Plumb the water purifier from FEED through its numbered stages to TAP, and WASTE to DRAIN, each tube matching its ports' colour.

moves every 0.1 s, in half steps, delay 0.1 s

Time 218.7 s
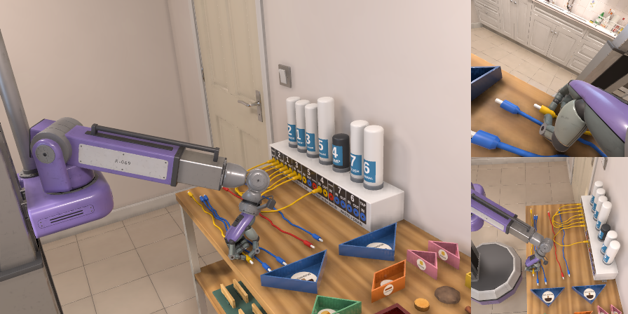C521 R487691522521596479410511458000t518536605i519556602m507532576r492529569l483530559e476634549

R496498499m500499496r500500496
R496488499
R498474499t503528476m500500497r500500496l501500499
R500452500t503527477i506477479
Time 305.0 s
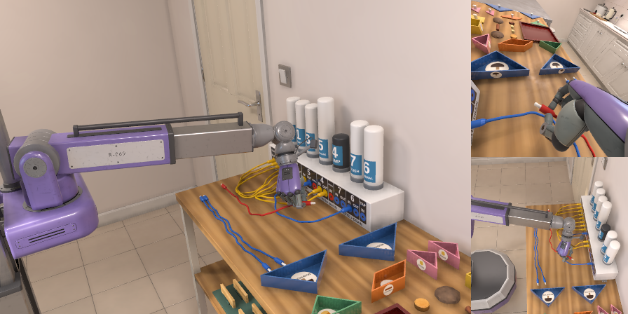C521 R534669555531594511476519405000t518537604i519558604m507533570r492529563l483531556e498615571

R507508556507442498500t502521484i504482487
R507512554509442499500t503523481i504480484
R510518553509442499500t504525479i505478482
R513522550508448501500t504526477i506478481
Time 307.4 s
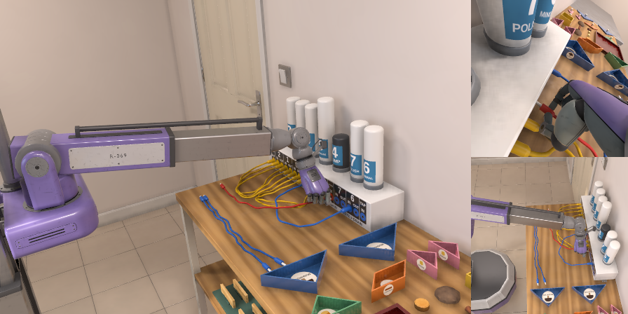C521 R551682581503595530535527410000t520537604i519559604m507533570r492529563l483531556e511624582

R506498502
Rt500514490i503487493
R504498501t501516488i503484490
Rt501519486i504482488
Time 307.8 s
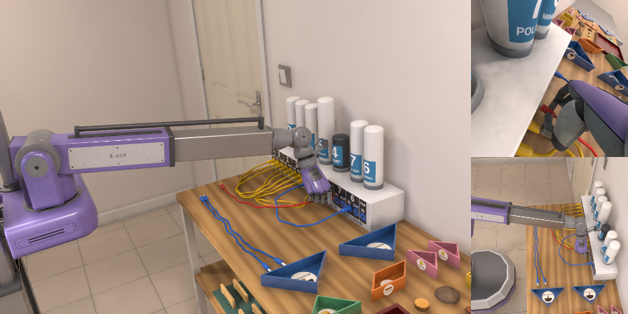C521 R551682581503595530534527410000t519537604i519559604m507533570r492529563l483531556e513623583

Rt502521483i505480485
R501498503t503524479i505477481
R494498498t504525478i506477481
R487498495
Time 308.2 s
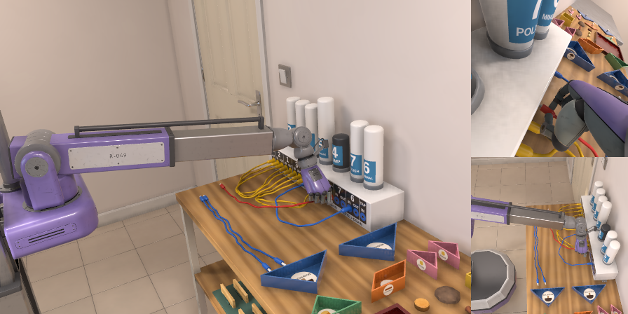C521 R551682581503595530534527410000t519537604i519557603m507533570r492529563l483531556e513623583

R480500490t503526477i505478483
R478498490t501523480i504481486r500500499
R484498492t501519484i504485490m500499498r500500498l500500499
Rt500515487i502488493
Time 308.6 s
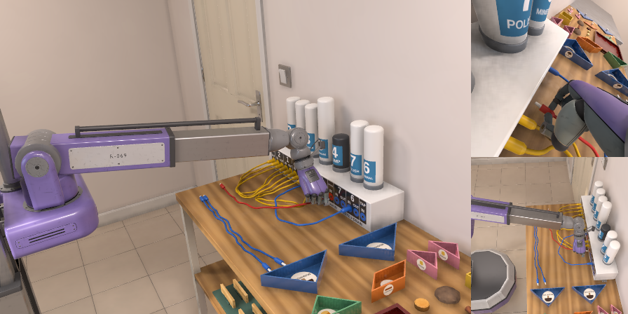C521 R548682580503595530535527410000t519537605i519558603m507532569r492529563l483531556e509623581

Rt501513489i502490495m500499499
Rm500500501r500500499l501500501
hold
hold
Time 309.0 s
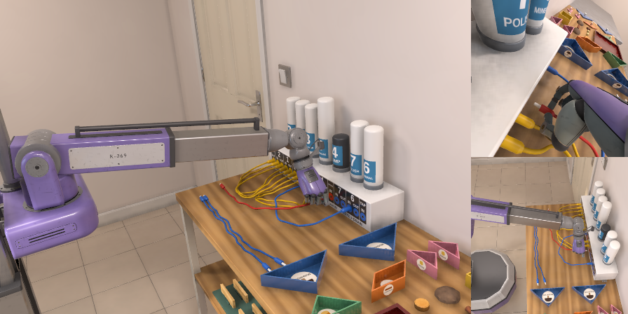C521 R548682580503595530535527410000t519537604i521559604m507532569r492528562l483531555e509623581

R506496502503496493500
R513496505507492488500
R515496506506492489500
R514496503
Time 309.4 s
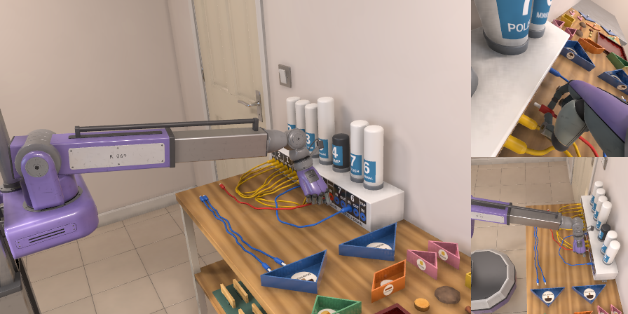C521 R550682581507594533539528412000t519537604i521559604m507532569r492528562l483531555e508624581

R511498504
R507498503
R504498501
hold
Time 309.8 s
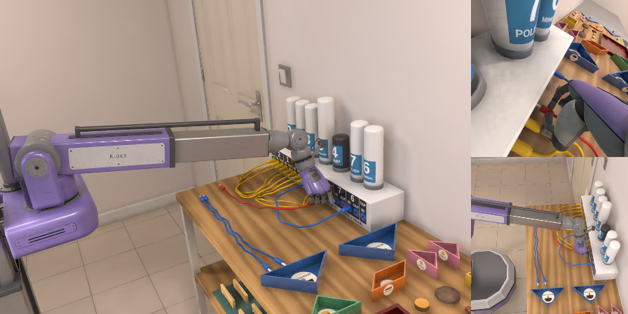C521 R552682581507594533540528413000t518537604i521559604m507532569r492528562l483531555e510624581

Rt502515488i501486490r499501500l501500502
Rt502518486i501483488
Rt503520483i503481486
Rt503520484i503483488r500500499
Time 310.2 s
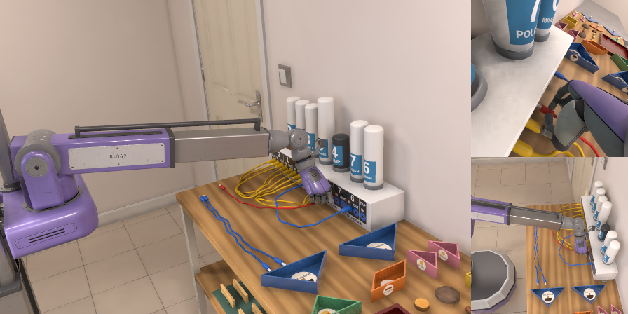C521 R552682582507594533540528413000t518537604i520558604m507532569r492529564l483531556e510624581

Rt503518485i503484489
Ri503485490
Rt503516486i503486491
R501498498t503518485i503485490
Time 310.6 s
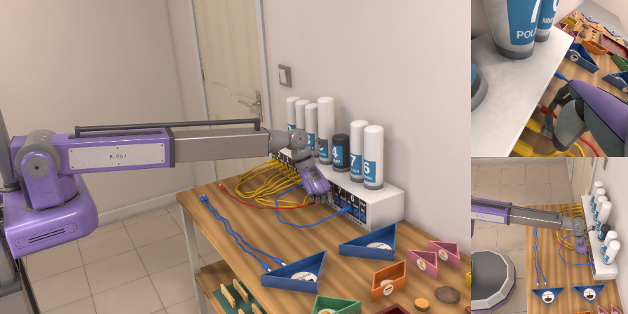C521 R552682582507594533540528413000t518537605i519558604m507532569r492529564l483531556e510624581

R506498502t503520483i504482488m500501500
R509498504500502500500t504523480i505480485
R511498504t504525477i505478482
R509498504500504500500t505526476i506477481
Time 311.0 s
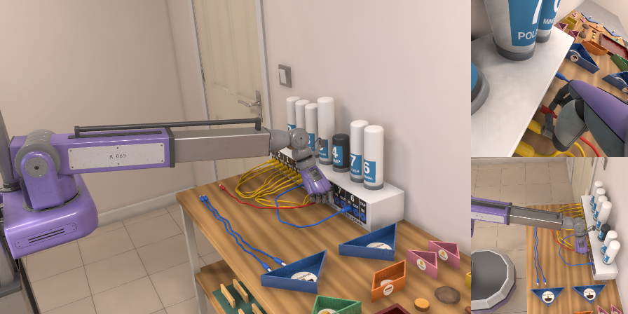C521 R553682582508594533539528412000t517537605i519558604m507532569r492529564l483531556e510624581

R507498503
hold
hold
Rt505523481i505481486l500500501
Rt502510494i502492496r500500499l500500501
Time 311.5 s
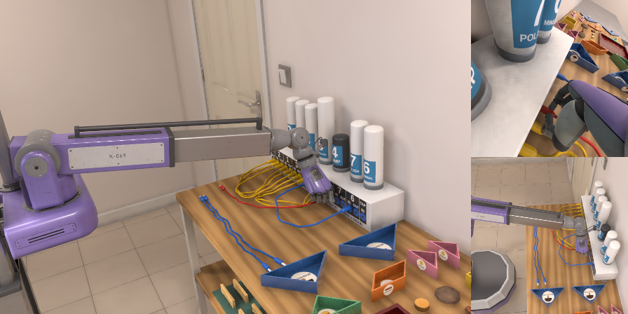C521 R553681582508594533538527412000t517537605i519558604m507533570r492529564l483531556e511624582

Rt500499500i500501500r500500501l501500500
Rr500500501l501500500
Rt500499500i499501500r500500499
Rt500499500i499501500r500500499
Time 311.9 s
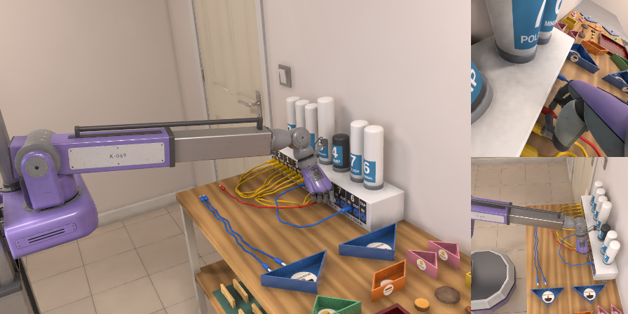C521 R554681582508594533538527412000t517536605i519559604m507533570r492529565l483531556e512624582

Rt500496501i499503501
Rt500493499i499506501m500500503r500500503l500500502
Rt501494499i499507501m500501510r499501507l500500505
Rt501497500i500503500m500501507r499501506l500501510
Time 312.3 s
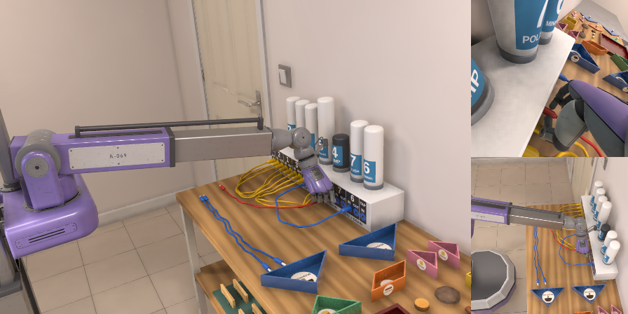C521 R554682583508594533538528412003t517531604i518565605m507533573r492529567l483531558e512624582

R497498497498500499500t501499500m499502510l500500507
R486500492488496498500m499502506r499501507
R476502491476494495500i500499500m499502508r500501506l500500505
R476502491478494496500r500501504
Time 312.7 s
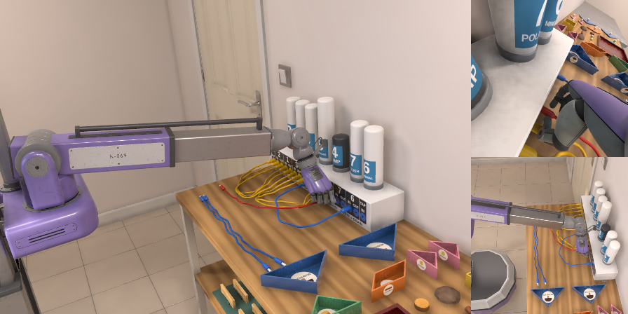C521 R552682581508596526540521411005t518530604i518565605m506535583r491530575l483531565e509625584

R487500495488498498500t500501500m500501503r500501502l500502505
Rm500501502l500501502
Rt499501500i500499500l500501503
R498498499t499505500i500496499l500501502
Ri500495499
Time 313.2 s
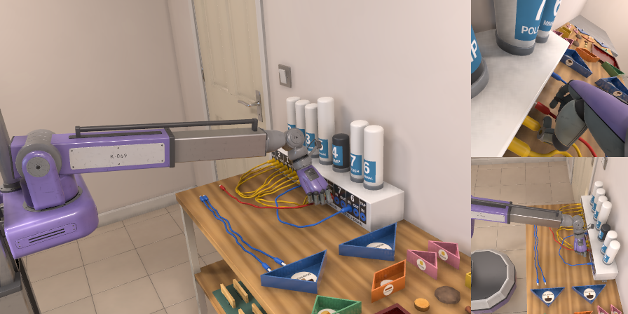C521 R551682581509597521541516410005t518530604i518565605m506536587r491531578l482532570e507625586

hold
Rt500503500i501496500
Ri500496499
Rt500502500i500496499
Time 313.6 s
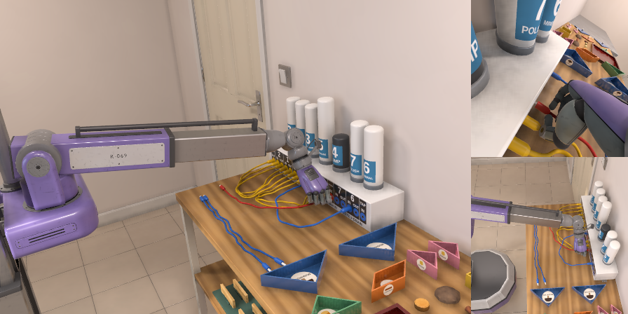C521 R551682581509597521541516410000t517535604i519559604m506536587r491531578l482532570e507625586

Rt500503500i500495499
Rt500503500i500499500
Rt501506496i501494496m500500498r500499498l501500499
Rt502512491i503488491m500498496r500499496l501499496
Rt503515489i504485489m500498496l502499496
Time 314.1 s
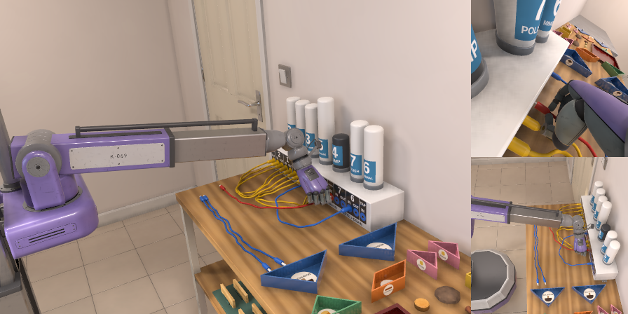C521 R551682581509597521541516410000t517537605i519557604m506536586r491531578l482532570e507625586

R501498498t503517488i504485489m500498496r500499496l502499496
R507498503500502500500t503520486i504483487m500498496r500499496l502500496
R514498508500504500500t504523483i505481485m500499496r500499496l501499496
R519498512500508500500t504525480i505479482m500499496r500499496l501499496
